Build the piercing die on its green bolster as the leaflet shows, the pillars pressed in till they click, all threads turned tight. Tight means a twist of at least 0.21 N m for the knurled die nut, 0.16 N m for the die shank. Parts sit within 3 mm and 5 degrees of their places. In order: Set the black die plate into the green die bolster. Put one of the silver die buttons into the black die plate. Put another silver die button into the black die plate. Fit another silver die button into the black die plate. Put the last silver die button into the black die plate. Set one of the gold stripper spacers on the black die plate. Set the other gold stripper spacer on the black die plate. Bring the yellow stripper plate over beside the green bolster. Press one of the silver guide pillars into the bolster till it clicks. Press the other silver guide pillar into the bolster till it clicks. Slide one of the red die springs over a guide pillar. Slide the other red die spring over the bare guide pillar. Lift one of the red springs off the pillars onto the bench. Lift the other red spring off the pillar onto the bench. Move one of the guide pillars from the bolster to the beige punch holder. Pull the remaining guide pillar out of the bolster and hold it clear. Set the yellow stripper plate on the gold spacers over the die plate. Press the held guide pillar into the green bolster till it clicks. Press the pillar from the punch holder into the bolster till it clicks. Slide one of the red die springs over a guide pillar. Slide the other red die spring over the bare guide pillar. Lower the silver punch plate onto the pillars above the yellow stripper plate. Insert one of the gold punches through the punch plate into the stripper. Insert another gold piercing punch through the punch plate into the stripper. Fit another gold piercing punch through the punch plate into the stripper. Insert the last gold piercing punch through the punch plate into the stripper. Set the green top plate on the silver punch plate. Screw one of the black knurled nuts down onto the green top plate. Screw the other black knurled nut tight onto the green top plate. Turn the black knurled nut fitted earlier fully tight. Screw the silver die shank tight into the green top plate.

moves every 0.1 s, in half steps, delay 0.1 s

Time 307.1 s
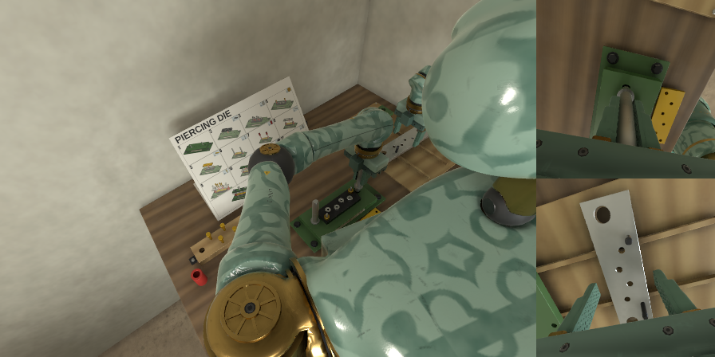C552 R594685423499600500553500415072e633597372 L546676376500600500557500418017e487607337

L502510500
L500508500
L500504498
hold
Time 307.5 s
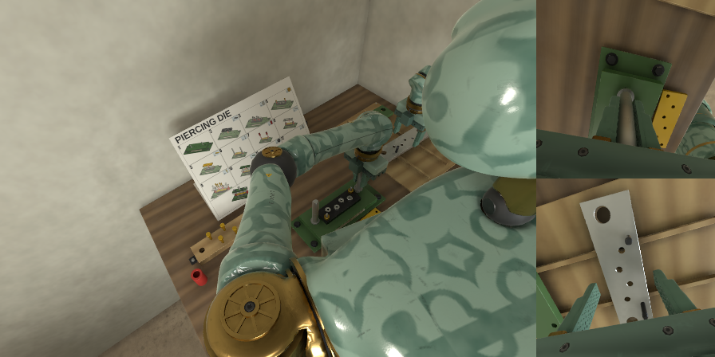C552 R594685423499600500553500415072e633597372 L546679376500600500557500418017e488609336

hold
hold
L500506500
L500516500
L500520498
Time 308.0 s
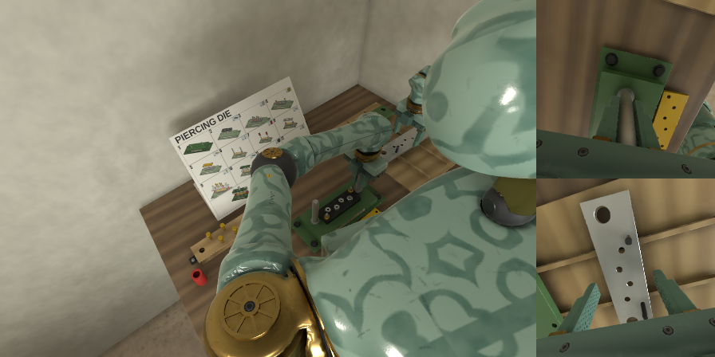C552 R594685423499600500553500415072e633597372 L546680376500600500557500418017e488609336

L500518498
L500518498
L500524498
L500526498
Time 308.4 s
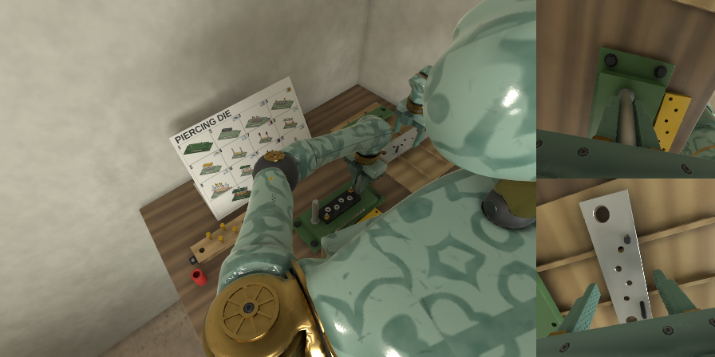C552 R594685423499600500553501415072e633597372 L546682376500600501557501418017e489611335

hold
hold
L500512498
L500502498
L500498498
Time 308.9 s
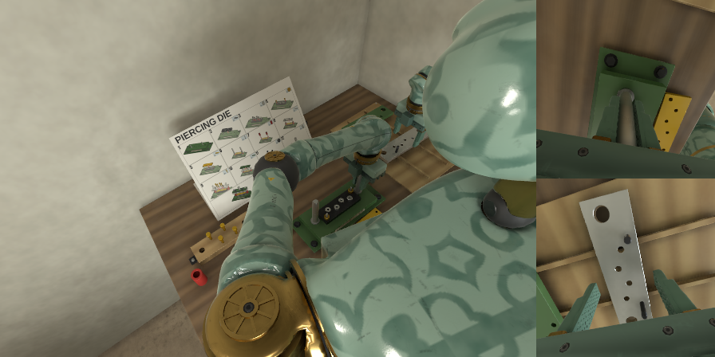C552 R594685423499600500553500415072e633597372 L546682376500600500557500418017e489611335

L500496498
L500494498
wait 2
L500496498500500500510
L500494498
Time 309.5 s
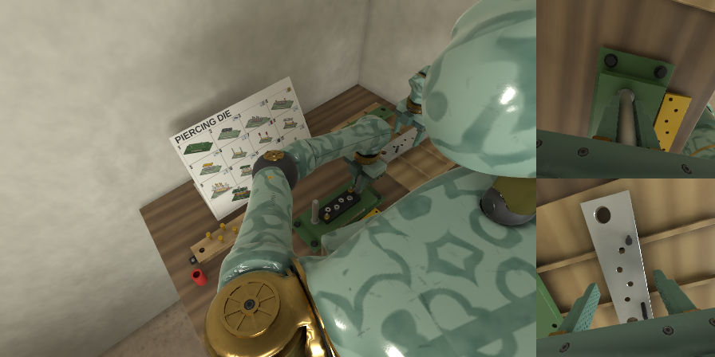C552 R594685423499600500553500415072e633597372 L546682376500600500557500418017e488611335

hold
L500494500
L500472500
L500444498
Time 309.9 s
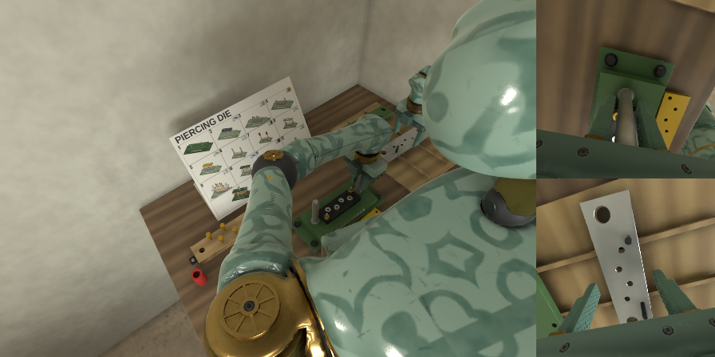C552 R594685423499600500553500415072e633597372 L546681376500600500557500418027e488610335

L500418498
L497400497
L481398490
L458408481
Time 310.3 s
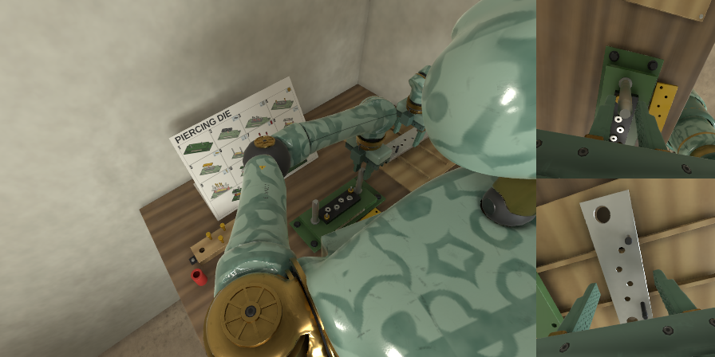C552 R594685423499600500553500415072e633597372 L546665376500600501557500418027e484601338

L431438469
L412468460498500500518
L402492454
L398508453
